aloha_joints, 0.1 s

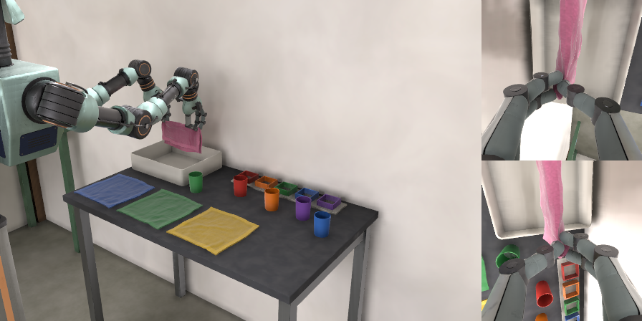R joints 60 -12 50 -1 -90 8, 742 -90 221, 34 14 -93, 94 -1 34, 0, tips 0 -6 143, 12 5 148, -12 11 143. L joints 60 -12 51 -1 -90 7, 741 92 223, 33 -14 -93, -94 1 -34, 0, tips 0 3 144, 12 -7 148, -12 -13 143. Torso joints 742. Base. Camera -624 -1360 844, 73 56 -38, 61 -79 -1
[1.044, -0.211, 0.885, -0.023, -1.573, 0.129, 0.00, 0.000, 0.003, 0.144, 0.012, -0.007, 0.148, -0.012, -0.013, 0.143, 1.045, -0.210, 0.877, -0.021, -1.564, 0.142, 0.00, 0.000, -0.006, 0.143, 0.012, 0.005, 0.148, -0.012, 0.011, 0.143, 0.742, 0.000, 0.000, 0.000]

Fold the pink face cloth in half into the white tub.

[1.045, -0.214, 0.883, -0.027, -1.572, 0.130, 0.00, 0.000, -0.025, 0.125, 0.012, 0.022, 0.132, -0.012, -0.003, 0.139, 1.043, -0.207, 0.880, -0.018, -1.564, 0.140, 0.00, 0.000, 0.020, 0.127, 0.012, -0.023, 0.132, -0.012, 0.001, 0.139, 0.742, 0.008, 0.029, 0.000]
